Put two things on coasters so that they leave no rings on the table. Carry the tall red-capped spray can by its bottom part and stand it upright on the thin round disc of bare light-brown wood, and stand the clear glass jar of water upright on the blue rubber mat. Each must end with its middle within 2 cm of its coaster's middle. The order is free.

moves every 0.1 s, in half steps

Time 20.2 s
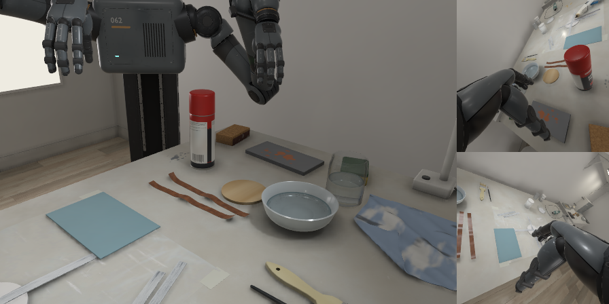C523 R426531437500600501508501400096t517487622i529606624m506607625r482607621e343499497 L524545489501600500491500600096t517513622i529394623m506393625r482393621e532571562

hold
R504504502500500498500
R508510506500498492500
R518524514500496484500
R528536520500492476500
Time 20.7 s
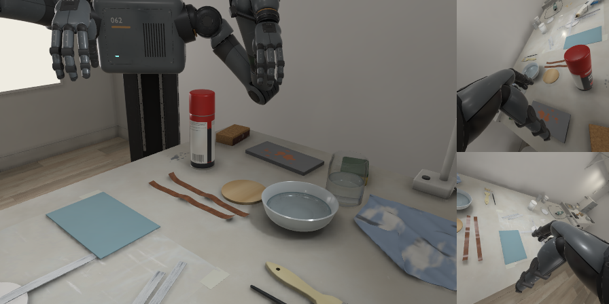C523 R429535439509600501510500401096t517487622i529606623m506607625r482607621e341501498 L524545489501600500492500600096t517513622i529394623m506393625r482393621e532571562

R536548525503490470500
R540552527505490466500
R542554529507490464500
R544558529507490464500
R544558529507490464500
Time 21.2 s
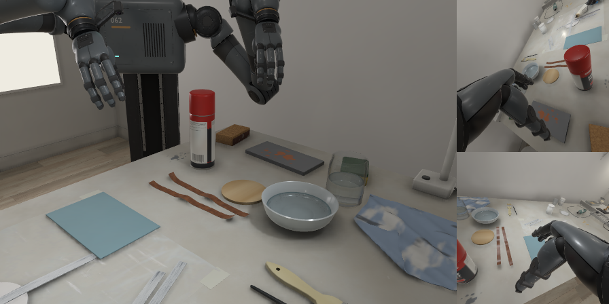C523 R442550447539592508520500402096t517487622i529606623m506607625r482607621e335515500 L524545489501600500491500600096t517513622i529394623m506393625r482393621e532572562

R546558529507490464500
R548560529509490464500
R548560529509490464500
R549564531509490464500
R555568533511490466500
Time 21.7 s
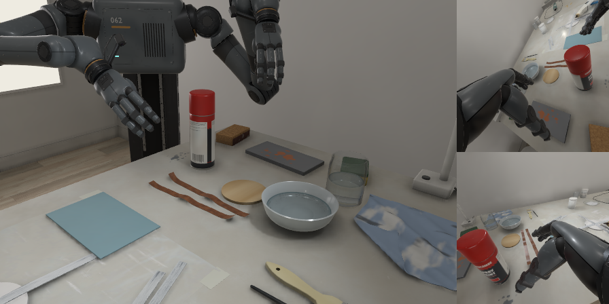C523 R456566456566572520529500404096t517487622i529606623m506607625r482607621e334533503 L524545489501600500491500600096t517513622i529394623m506393625r482393621e532572562

R559568531511492470500
R562564529508494474500
R550552525504496482500
R534532517502498490500
R518518508
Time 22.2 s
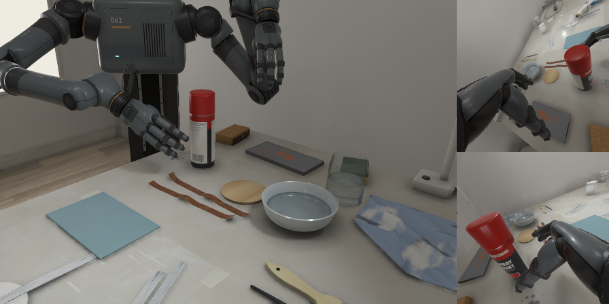C523 R470579463576559527534500406096t517487622i529606623m506607625r482607621e342548504 L524545489501600500491500600096t517513622i529394623m506393625r482393621e532571562

hold
hold
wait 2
R508504502t500503501i500497501m500497500r500497500
R518512506t500504501i500496501m500495500r500495500
R532526513t500504501m500495500
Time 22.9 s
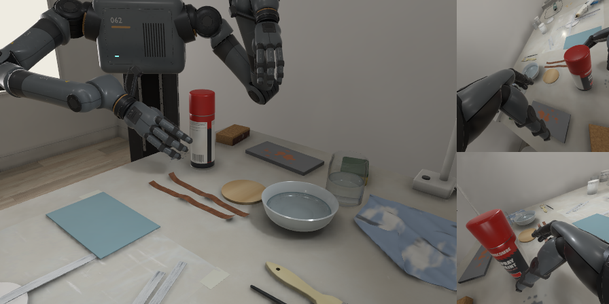C523 R472580463576559527533500406096t517489623i529603624m506605625r482604621e344549504 L524545489501600500491500600096t517513622i529394623m506393625r482393621e532571562

R544536517t500504501i499494500m500495500r500495500
R550540519t500507501i499494500m500495500r500495500
R548538517t500507500m500495500r500495500
R536528513i499495500m500495500r500495500
R522516508t500504500i499494500m500495500r500495500
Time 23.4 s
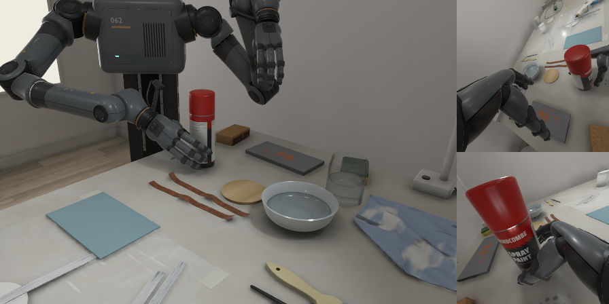C523 R484590468576559527534500406081t517498624i528595625m506597625r483597621e354556504 L524545489501600500491500600096t517513622i529394623m506393625r482393621e532571562

R508508504t500505500m500495500r500495500
R502502502t500506500i499495500m500495500r500495500
Ri499495500m500495500r500495500
Rt500505500i499495500m500495500r500495500
Rt499505500i499495500m500495500r500495500
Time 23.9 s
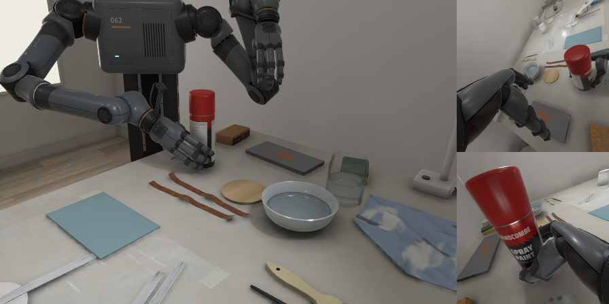C523 R485591468576559527533500406067t517505623i527587625m506589625r484589621e356557504 L524545489501600500491500600096t517513622i529394623m506393625r482393621e532571562

Rt500505500i500495500m500495500r500495500
Rt500499500i500495500m500495500r500495500
Ri500499500m500495500r500495500
Rt501519499i499490500r500495500
Rt503541493i499481498m500492499
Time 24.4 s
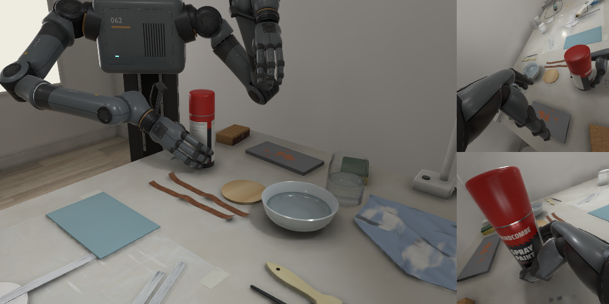C523 R485591468576559527533500406060t517507624i527583625m506584625r484581621e356557504 L524545489501600500492500600096t517513622i529394623m506393625r482393621e532571562

Rt505555483i498472494m500487497
Rt505552484m500485497r501492499
Rt505552483i497469493m500482496
Rt505551483
R500498500
R500490500
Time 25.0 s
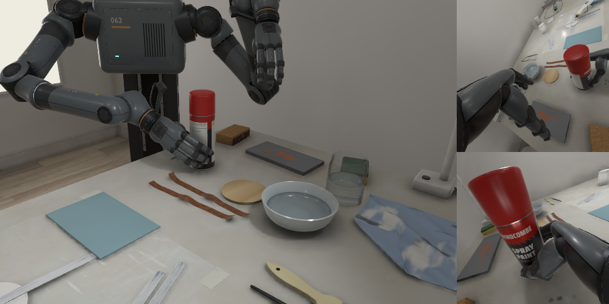C523 R485591468576559527533500406058t516510624i527583625m506585625r484581621e356557504 L524545489501600500491500600096t517513622i529394623m506393625r482393621e532572562

R502476496
R510456484500504500500
R520446472500506500500
R535446455500510498500
R547452437500514498500
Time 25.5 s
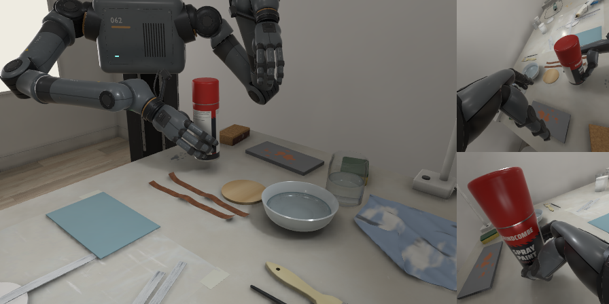C523 R490581462578559524529500404058t515510624i527583625m506585625r484581621e361553501 L524545489501600500492500600096t517513622i529394623m506393625r482393621e532571562

R555466425500516500500
R557480421500516500500
R557490419498518500500t508552482
R555500421498518500500
R549514433500516500500
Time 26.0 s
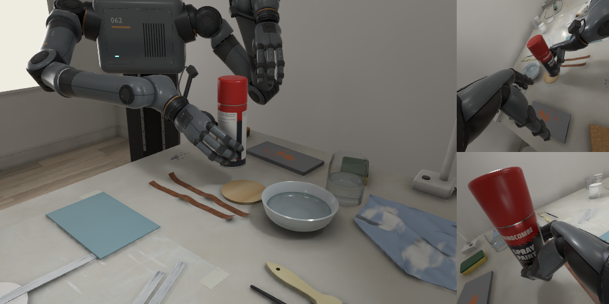C523 R506576440580559512515500401058t516510624i527583625m506585625r484581621e383546497 L524545489501600500491500600096t517513622i529394623m506393625r482393621e532571562

R541522445500512500500
R525524466498508500500
R508520484
R500510494
hold
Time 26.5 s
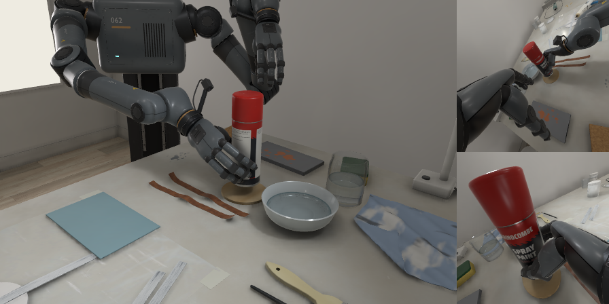C523 R512582432580559507509500400058t516510624i527583625m506585625r484581621e396544499 L524545489501600500491500600096t517513622i529394623m506393625r482393621e532571562

R500498500500502500500
hold
hold
hold
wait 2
R500496502
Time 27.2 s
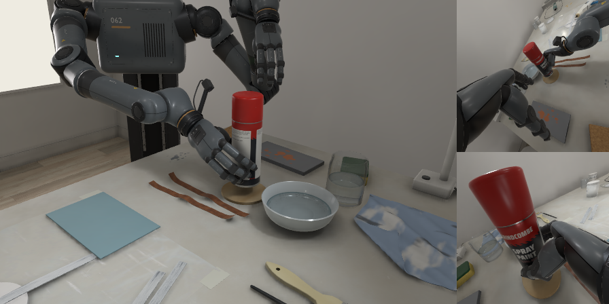C523 R512582431580559506508500400058t516510624i527583625m506585625r484581621e396544499 L524545489501600500492500600096t517513622i529394623m506393625r482393621e532571562

hold
R498496500
R498496500
hold
R498500504
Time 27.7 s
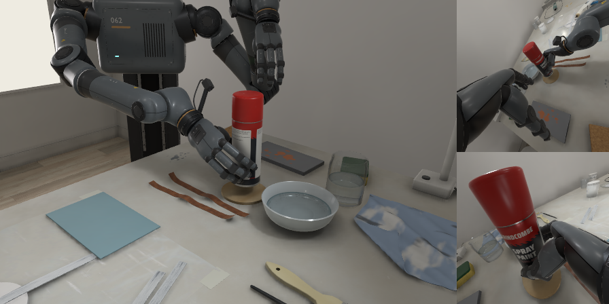C523 R512582431580559506508500400058t516510624i527583625m506585625r484581621e396544499 L524545489501600500491500600096t517513622i529394623m506393625r482393621e532572562

R498504506
R498514508
R498524506
R498528504
R498522502
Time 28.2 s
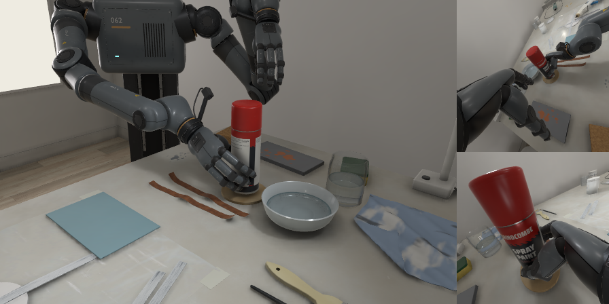C523 R512588433580559507508500400058t516510624i527583625m506585625r484581621e396546500 L524545489501600500491500600096t517513622i529394623m506393625r482393621e532572562

R498512500
hold
hold
R500498502t506540490i498476496m500486498r500494499
Rt502514499i499492500m500495500r500498500
Rt500499500i500501500m500501500r500501500
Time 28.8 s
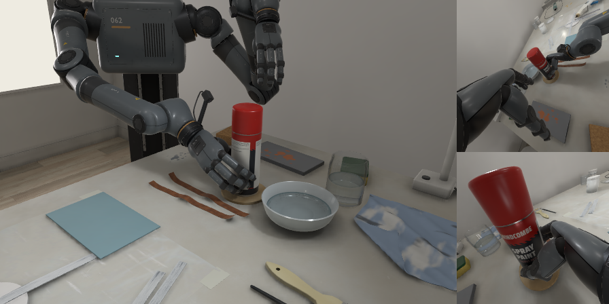C523 R512589433580559506508500400058t517510624i527583625m506585625r484581621e397547500 L524545489501600500491500600096t517513622i529394623m506393625r482393621e532571562

Rt499499500r500502500
Rt500499500i500502500m500502500r500502500
R498498500t500499500i500502500m500502500r500503500
Rt500496499i501506500m500506500r500506500
Rt501489499i501511500m500511500r499510500
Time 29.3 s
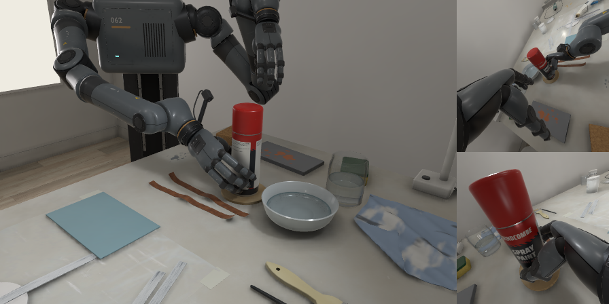C523 R512589433581559506508500400066t516506624i527587625m506589625r484585621e397547500 L524545489501600500491500600096t517513622i529394623m506393625r482393621e532571562

Rt501487500i501515500m500515500r499514500
Rt501486499i501515498m500515499r498517500
R500500500t500489498r499511500
Rr499508500
R500498500m500501500
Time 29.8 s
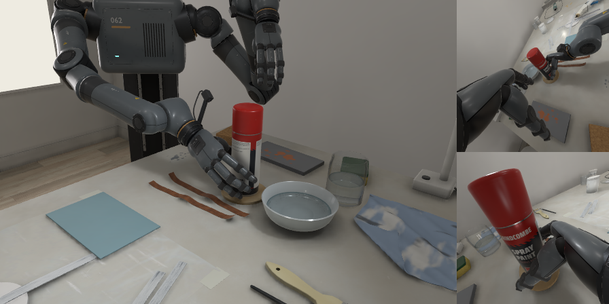C523 R511589433580559506508500400096t517488622i529602625m506607624r482604621e397547500 L524545489501600500491500600096t517513622i529394623m506393625r482393621e532572562

R490492500t500499500r500503500 L508502492500498502500e510492508
R478484498e470510493 L520504482500494506500e522482516
R458470497 L541510465500490512500e534470527
R440458497 L559516449498486518500e541460531
R428454503 L571518437496482522500e542454527
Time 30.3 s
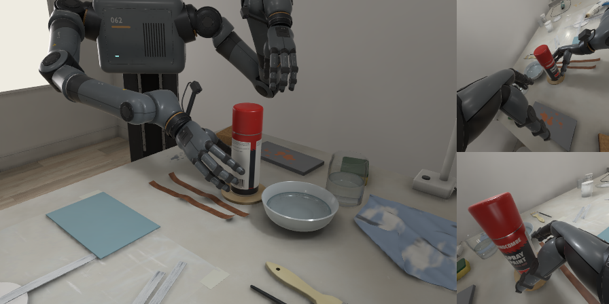C523 R503583432580559506508500400096t517487622i529602625m506607624r482607621e386548498 L532547481492600499485500599096t517513622i529394623m506393625r482393621e539565567

R424458515 L577520431494480522500e524468502
R419468531 L577520429494478522500e506488478
R413478544 L577522429492478522500
R413486554 L577522429492480522500
R415490563 L577524429492480522500
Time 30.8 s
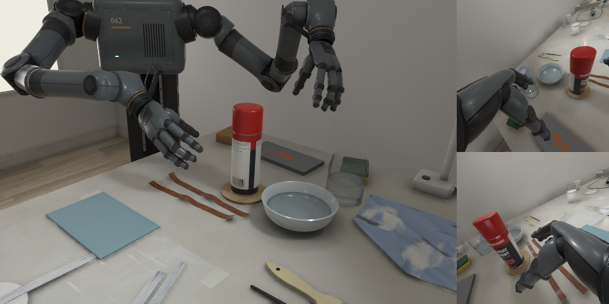C523 R480575441581559506507500400096t517487622i529602625m506607624r482607621e359551500 L553553462471595491466499594096t517513622i529394623m506393625r482393621e542560561

R417496567 L577526427490478522500
R421498567 L573528427488478520500
R425502565 L569532427488480520500
R433502561 L563536427488480518500
R451502547 L549542433490482514500
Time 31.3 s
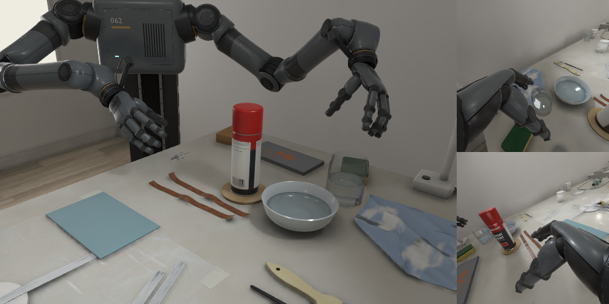C523 R459574458580559506507500400096t517487622i529602625m506607624r482607621e335552511 L572560442456586475449499586096t517513622i529394623m506393625r482393621e539556546

R471502530 L533544443492484512500
R486500514 L515540458494490508500
L498532474496496502500
L494516488
hold
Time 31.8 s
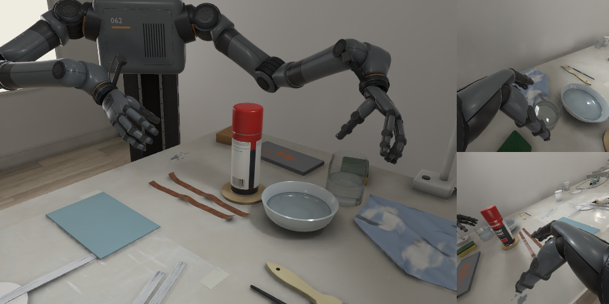C523 R455574462581559506508500400096t517487622i529602625m506607624r482607621e331552514 L576569432453582468443500582096t517513622i529394623m506393625r482393621e536555540

L498500500
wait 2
R500500500
hold
R500502500
hold
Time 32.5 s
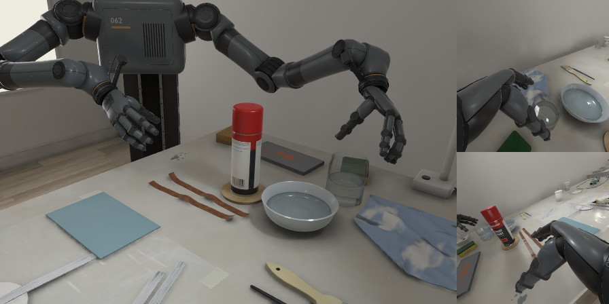C523 R455574462581559507508500400096t517487622i529602625m506607624r482607621e331552514 L576569432453582467443500582096t517513622i529394623m506393625r482393621e536555540

hold
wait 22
L496508498
L490518494
L480534486
L474546480t500498501i500502501m500503500r500503500
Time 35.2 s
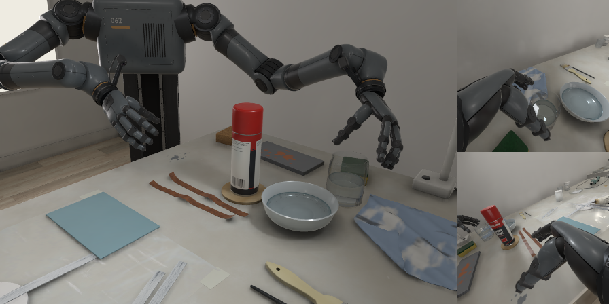C523 R455574462580559507508500400096t517487622i529602625m506607624r482607621e331552514 L574573431453582467443500582096t517513622i529394623m506393625r482393621e535557539

L468554477t500496501i500504501m500505500r500505500
L470552479m500505500
L478538486t500496501i500505501m500505500r500505500
L486522492t500492501i499506500m500505500r500505500
L492510496m500505500r500505500
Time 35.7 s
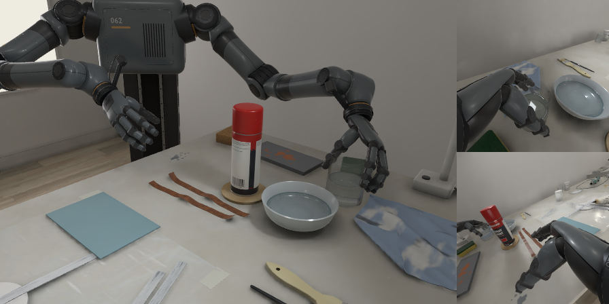C523 R455574462580559507508500400096t517487622i529602625m506607624r482607621e331552514 L567584426453582467443500582090t517507623i528401625m506400625r483400621e531561538

Lt500499500i500499500m500505500r500505500
Lm500505500r500505500
Lm500505500r500505500
L500502500m500505500r500505500
Lm500505500r500505500
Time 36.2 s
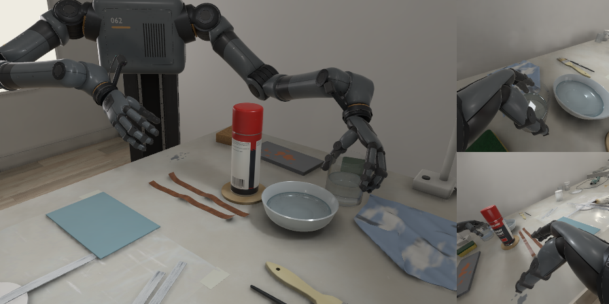C523 R455574462581559507508500400096t517487622i529602625m506607624r482607621e331552514 L567585426453582467443500582087t517507623i529399625m506407625r483408621e531561538

Lt500488502i500506501m500502500r500501500
Lt501466502i499517503m500507500
Lt502447496i498528502m500513499
Lt503448492i498529501m500518498
Li498527501m500519498
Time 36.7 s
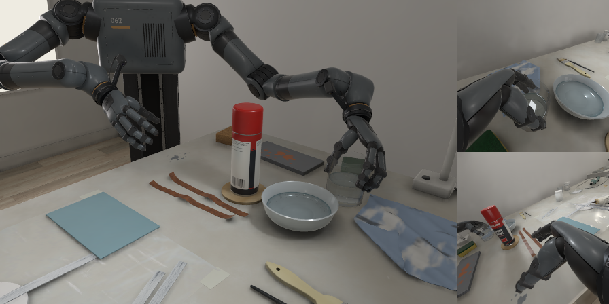C523 R455574462581559506508500400096t517487622i529602625m506607624r482607621e331552514 L567585426453582467443500582072t516496624i528408626m506407625r483409621e531561538

L498502500i498523501m500520497
Li499522501
Lt506453492i499522501
L498500500
L498490500
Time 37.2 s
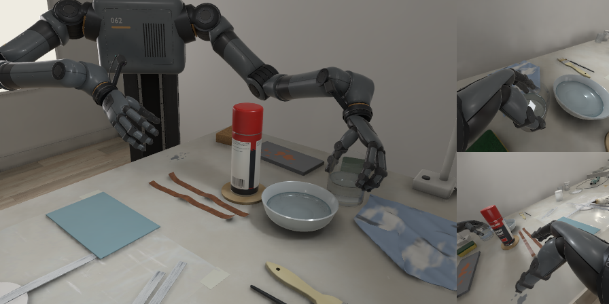C523 R455574462580559507508500400096t517487622i529602625m506607624r482607621e331552514 L567584426453582467443500582071t515496624i528409626m506407624r483409621e531561538

L498476498
L498460498
L496442498
L492426496498502500500
L484414490500504500500
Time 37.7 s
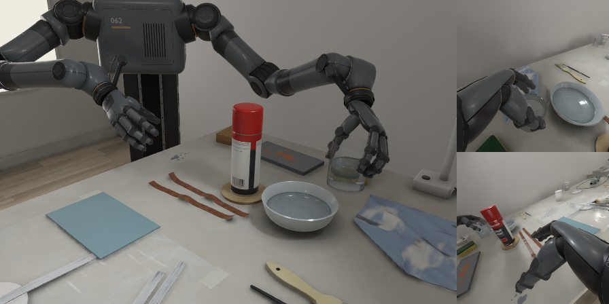C523 R455574462580559507508500400096t517487622i529602625m506607624r482607621e331552514 L566573425452582467444500583071t515496624i528409626m506407624r483409621e532558537

L476412486500506500500
L464410479500508500500
L456414475500510500500
L448420473500510498500t507452492i499522501
L440430471500512498500
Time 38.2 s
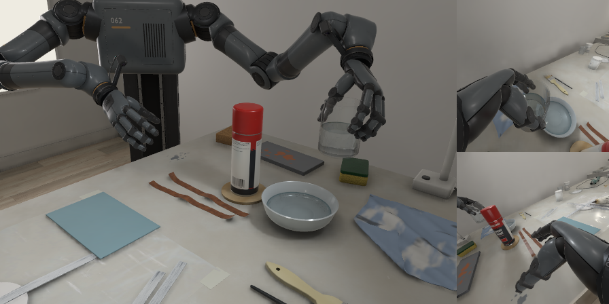C523 R455574462580559507508500400096t517487622i529602625m506607624r482607621e331552514 L556551419450582471450500587071t515496624i528409626m506407624r483409621e532549528

L431438469500514500500
L425444467498516500500
L421452469498516500500
L417460471500518500500
L413468470500518500500
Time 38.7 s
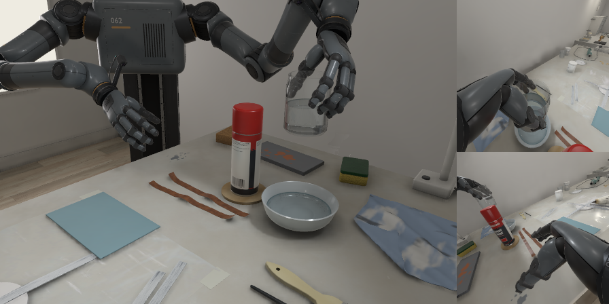C523 R455574462580559507508500400096t517487622i529602625m506607624r482607621e331552514 L535538410447582479464500593071t515496624i528409626m506408624r483409621e526542518

L413474470500518500500
L410482474500518500500
L408488476498518500500
L406492478498518500500
L406496482500518500500t508452492i499522501m499520498
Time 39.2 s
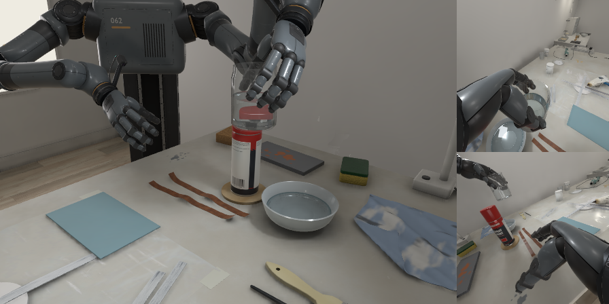C523 R455574462580559507508500400096t517487622i529602625m506607624r482607621e331552514 L510534403444582488480500598071t515496624i528409626m506408624r483409621e517538510

L404502484500518500500
L406506486500518500500
L406510488500518500500
L408516490500518500500
L408522492498518500500
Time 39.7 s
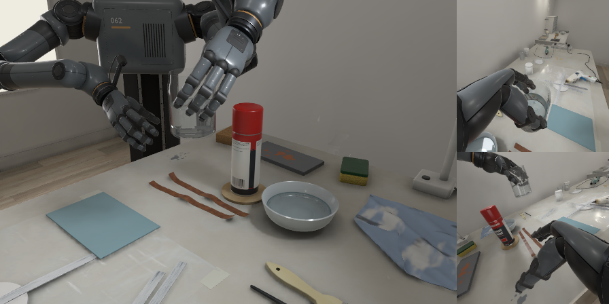C523 R455574462580559507508500400096t517487622i529602625m506607624r482607621e331552514 L484537399443582499498500600071t518496624i528409626m506408625r483409621e507537505

L410526496498518500500
L410530498500518500500t505452492i499521501m499519498
L414536501500516500500
L418544503500514500500
L422550505500514500500
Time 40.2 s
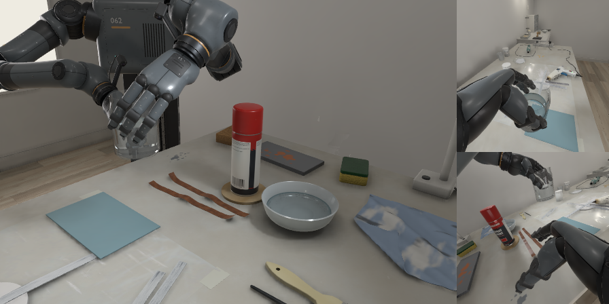C523 R455574462580559507508500400096t517487622i529602625m506607624r482607621e331552514 L459548398443582508514500599071t517496624i528409626m506408625r483409621e496539503

L426556507500514500500
L434564509500512502500
L446568509500510502500t504452492i499521501m499519498
L458570507498508500500i499521501m499519498
L472564506498506500500i499521501m499519498
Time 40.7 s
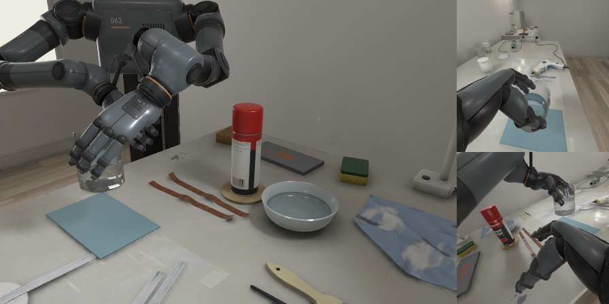C523 R455574462581559507508500400096t517487622i529602625m506607624r482607621e331552514 L443566400444582514525500597071t516496624i528409626m506408625r483409621e488545504

L484554504i499521501m499519498
L494538502i499521501m499519498
L498526502i499521501m499519498
L498512502i499521501m499519498
L500502502500500498500i499521501m499519498
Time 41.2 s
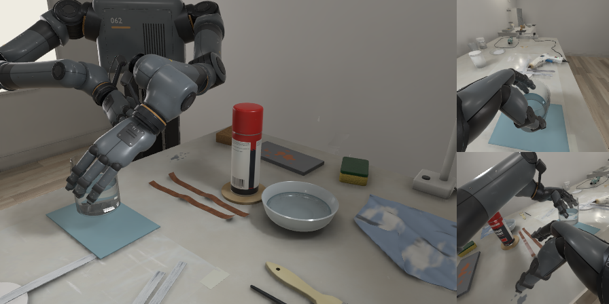C523 R455574462580559507508500400096t517487622i529602625m506607624r482607621e331552514 L440577400444582515526500597071t516496624i528409626m506408625r483409621e486548505

Li499521501m499519498
Li499521501m499519498
Lt506452492i500521501m499519498
Li500521501m499519498
Li500521501m499519498
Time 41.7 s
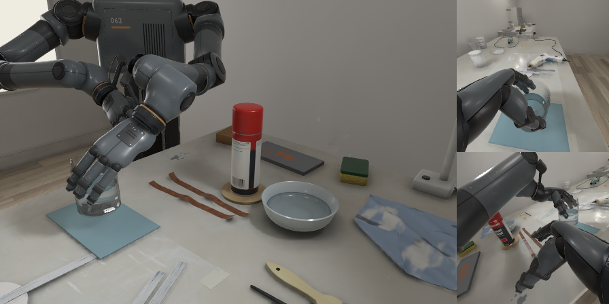C523 R455574462581559507508500400096t517487622i529602625m506607624r482607621e331552514 L440577400445582515526500597071t516496624i528409626m506408625r483409621e486547505

Li500521501m499519498
L500494502i500521501m499519498
Li500521501m499519498
Li500521501m499519498
Li500521501m498519498
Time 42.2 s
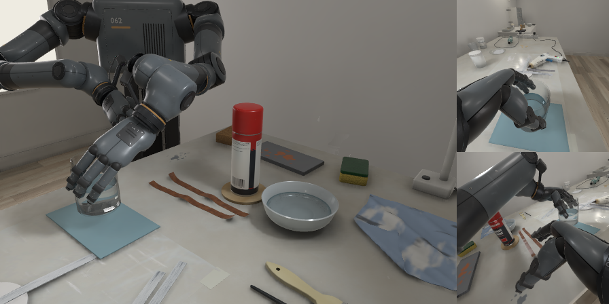C523 R455574462581559507508500400096t517487622i529602625m506607624r482607621e331552514 L440577401445582515526500597071t516496624i528409626m506408625r483409621e486548505

Li500521501m498519498
Li500521501m498519498
Lt507452492i500521501m498519498
Li500521501m498519498
Li500521501m498519498
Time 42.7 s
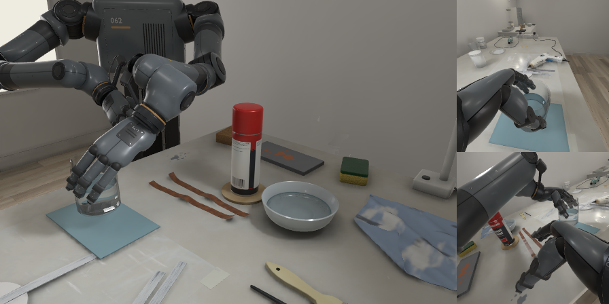C523 R455574462581559507508500400096t517487622i529602625m506607624r482607621e331552514 L440577401445582515526500597071t516496624i528409626m506408625r483409621e486548505

Li500521501m498519498
Li500521501m498519498
Li500521501m498519498
Lt505452492i500521501m498519498
Li500521501m498519498
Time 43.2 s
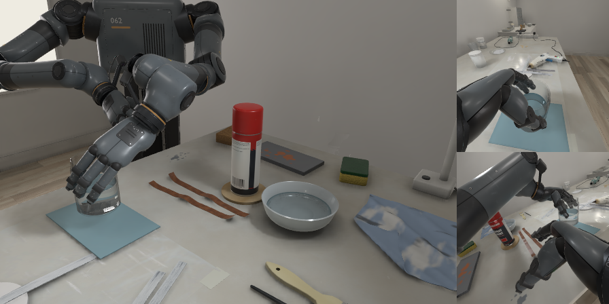C523 R455574462581559507508500400096t517487622i529602625m506607624r482607621e331552514 L440577401445582515526500597071t517496624i528409626m506408625r483409621e486548505

Li500521501m498519498
Li500520501m498519498
Li500520501m498519498
Li500520501m498519498
Li500520501m498519498
Li500520501m498519498
Li500520501m498519498
Li500520501m498519498
Li500520501m498519498
Li500520501m498519498
Li500520501m498519498
Li500520501m498519498
